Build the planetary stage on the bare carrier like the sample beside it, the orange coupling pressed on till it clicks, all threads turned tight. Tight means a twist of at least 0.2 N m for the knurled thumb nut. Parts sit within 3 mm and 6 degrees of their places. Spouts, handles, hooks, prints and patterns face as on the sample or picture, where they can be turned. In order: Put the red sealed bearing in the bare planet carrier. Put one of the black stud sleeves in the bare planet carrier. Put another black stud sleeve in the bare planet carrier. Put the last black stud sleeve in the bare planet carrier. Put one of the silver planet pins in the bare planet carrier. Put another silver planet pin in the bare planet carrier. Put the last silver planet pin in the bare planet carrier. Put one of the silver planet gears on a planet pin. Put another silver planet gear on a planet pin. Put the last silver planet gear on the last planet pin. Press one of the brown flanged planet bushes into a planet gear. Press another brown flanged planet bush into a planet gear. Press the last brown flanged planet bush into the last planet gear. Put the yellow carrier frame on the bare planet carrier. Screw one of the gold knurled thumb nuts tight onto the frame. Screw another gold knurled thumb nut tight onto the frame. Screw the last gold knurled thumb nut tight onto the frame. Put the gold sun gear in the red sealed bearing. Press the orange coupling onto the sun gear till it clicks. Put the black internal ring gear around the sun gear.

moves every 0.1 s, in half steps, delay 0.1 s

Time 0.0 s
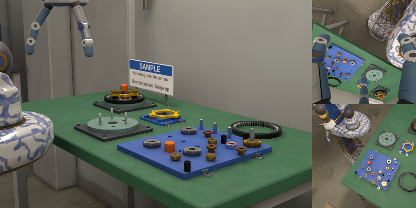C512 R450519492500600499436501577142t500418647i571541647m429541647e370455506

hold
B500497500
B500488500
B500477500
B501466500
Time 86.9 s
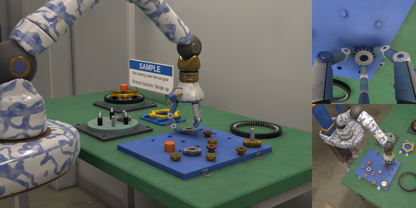C512 R523589578501600500460500592044t500470646i526515646m474515647e467476546

R500496500
R498480502
R489460505
R466450514500498500500i485491494m516489493
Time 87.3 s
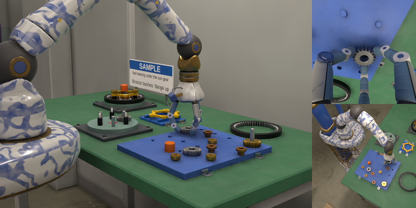C512 R523588578501600500460501592042t500472646i525515646m475515646e467476545

R443448523500494502500
R419456532498492502500
R406464539498492500500
R398472542500492500500
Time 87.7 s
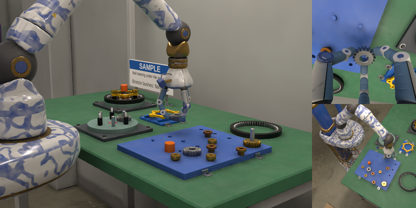C512 R510578583501600499457501590042t500472646i525515646m475515646e455466545

R398478540500492502500
R398484540500492502500
R398490542500492502500
R396492541500494502500
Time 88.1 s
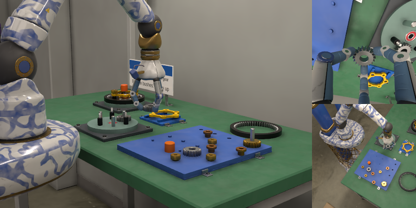C512 R489574592501600500452501588042t500472646i525515646m475515646e444460545

R396496541500494502500e450488512
R396500541500492502500
R398504540500492502500
R415506534500492500500
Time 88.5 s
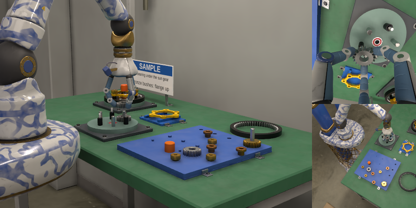C512 R470573599501600499448501585042t500472646i525515646m475515646e436458547

R432508526500492500500
R451512518500492502500
R468514512500494502500
R485510506500496500500
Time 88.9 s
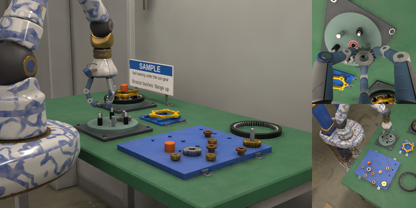C512 R454576606500600499443501582042t500472646i525515646m475515646e431459550

hold
hold
hold
R498504498
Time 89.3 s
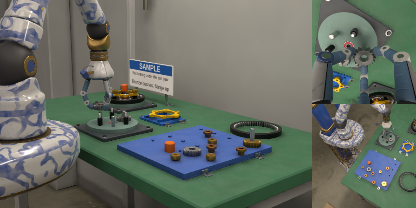C512 R453577606501600499442501581042t500472646i525515646m475515646e431459551

R497510496500498500500
R497516496
R498522498
R500526500
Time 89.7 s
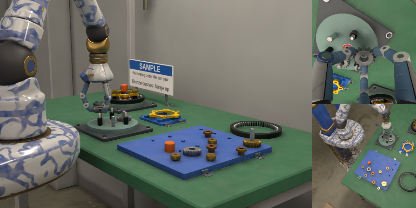C512 R452579605501600499441501581042t500472646i525515646m475515646e431459551

R500528500
R500526500
R500520498
R500514500
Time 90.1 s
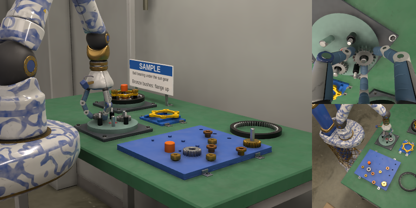C512 R452586606501600499441501581042t500472646i525515646m475515646e433462555

R500510500
R500506500
hold
hold
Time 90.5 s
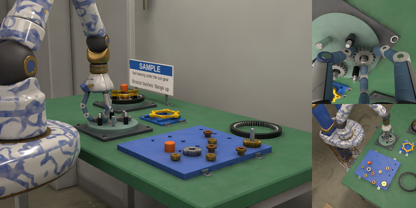C512 R452587606501600499441501581041t500472646i525514646m475515646e433463556

Rt500507498i492495497m508495497
Rt500499500i499500500m501500500
Ri501500500m499500500
Rt500499500i501501500m499501500
Rt500499500i502501500m498501500
Rt500498500i502502500m498501500
Rt500494500i505503500m494503500
Rt500494500i506504501m493503501
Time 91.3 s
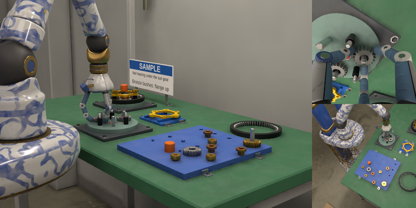C512 R452587605501600499441501581048t500468647i528516646m473516646e433463556

Rt500496500i506504501m493503501
Rt500499500
Rm496502501
hold
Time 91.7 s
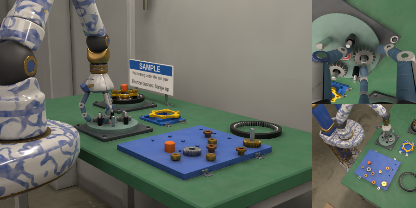C512 R452587605501600499441501581059t500463647i533519647m468519646e433463556

hold
R500474500i503501500
R502446498i502501500
R516426482i499499500m501500500
R535424462500502500500i497498500m502499500
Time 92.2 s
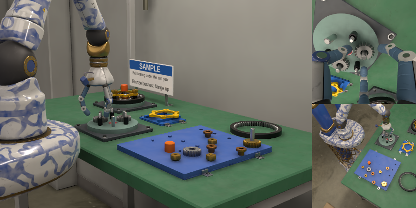C512 R453580605501600499441501581062t500463647i535520647m466520647e432460553

R554440440500504500500
R568460426
R575478419498504502500
R577488417498504500500
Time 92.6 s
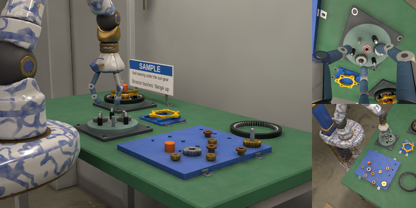C512 R464569592501600500443500582059t500463647i533519647m467519647e431454540

R575496417500504500500
R575500419500504500500
R577504417
R577506417498504498500
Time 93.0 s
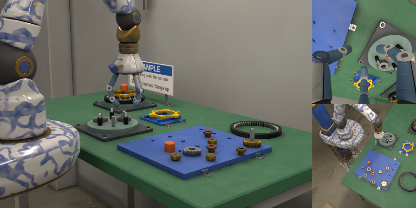C512 R480568575500600500445500584058t500463647i532518647m467519647e435452533

R575510417
R575512419500504498500
R577514419500504500500
R575516419e541514493
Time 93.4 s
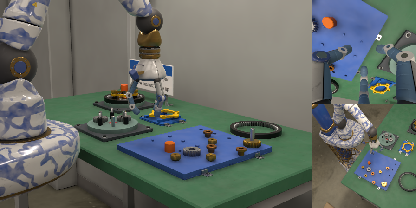C512 R496570558500600500447500585058t500463647i532518647m467519647e441453529

R575520419500504498500e545518494
R575524419
R573528418500504498500
R570534424
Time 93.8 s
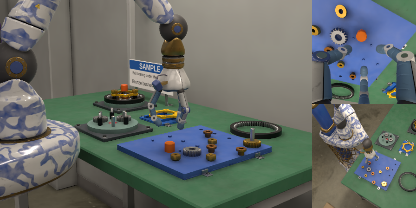C512 R511575540500600501449500586058t500463647i532518647m467519647e451457526

R554538440498504498500
R537538458
R519522480
R507508493500502500500
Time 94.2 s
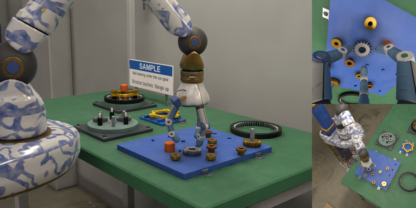C512 R522582529501600500451500587058t500463647i532518647m468519647e463464523

R500500500
hold
hold
hold
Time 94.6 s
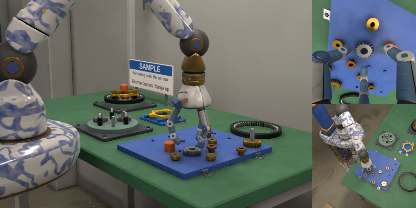C512 R522583529500600500452500587058t500463647i532518647m468519647e463464523

R498516500
R498532500500502498500
R498536500
R498526500
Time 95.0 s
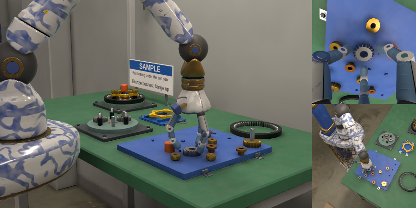C512 R522587529501600500452500588058t500463647i532518647m468519647e465465524

R500514500
R500504500500502500500
hold
hold
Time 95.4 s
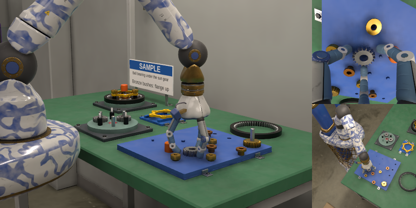C512 R522589529501600500453500588058t500463647i532518647m468519647e466466524

Rt500503500i497499500m503498500
Rt500505500i495498500m505497500
Rt500505500m505497500
Rt500505500i496498500m505497500
Rt500505500i496497500m505497500
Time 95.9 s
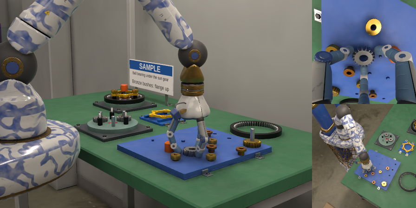C512 R522589529501600500453500588047t500469647i528516647m473516647e466466524

Rt500499500i496497500m505497500
Rt500501500i499499500m503498499
Rt500507498i493496498m508495497
Rt500513496i487493495m514492494
Rt500515495i483491493m517490492
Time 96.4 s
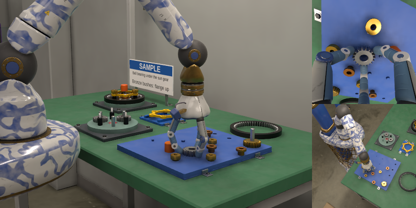C512 R522589529501600500453500588044t500470647i527515647m474515647e466466524

R500496500m517490492
R500480500
R498462504
R481452522500496500500
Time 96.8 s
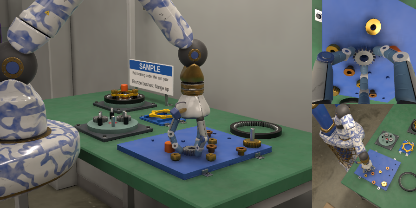C512 R522588529501600500453500588042t500471646i525515646m476515646e466466524

R461452541
R442460559500494500500
R433468570500494500500
R428476578500494500500
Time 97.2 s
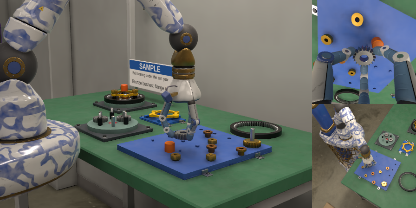C512 R515579536502600500451501587042t500471646i525514646m476515646e456459525

R426482579500494502500
R426486577500494502500
R426488577500494502500m516489493
R426490579500494500500
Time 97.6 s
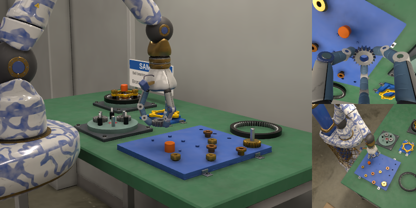C512 R499575553502600500447501585042t500471646i525515646m476515646e446455529

R426492579500494500500
R426494577500496502500e466496526
R426496577500494502500
R426500579
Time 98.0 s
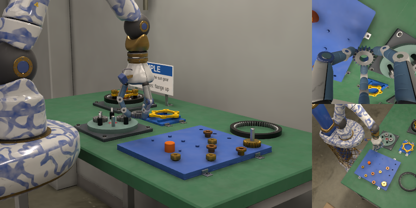C512 R484573569502600499444502583041t500471646i525514646m475514647e438453533

R428502576502494500500
R439506565502494500500
R451508550500494502500
R465514536500494502500
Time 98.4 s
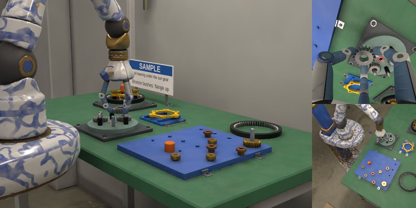C512 R469574584502600500440502580041t500471646i525515646m475514647e433454539

R479516524502494500500
R490510513
hold
hold
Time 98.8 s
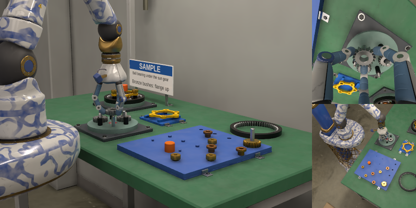C512 R464577590502600500438501578041t500471646i525515646m475514647e433455543

hold
R500502498500504502500
R500506498502508502500
R500512498502508500500t500513495m515489493
R500520498
